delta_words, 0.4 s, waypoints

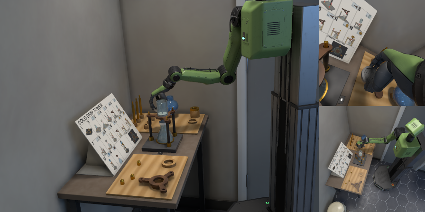R -54 634 1821, 0 100 1, -90 0 43, 51, tips 15 14 124, 23 80 126, 7 79 125, -10 42 56. Base. Camera 780, -3 32 95, 100 8 0

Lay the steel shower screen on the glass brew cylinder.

R right 11 up 126 near 90 ccw 13 close 15t501514498i499493499m500493498r500499500 B500500500
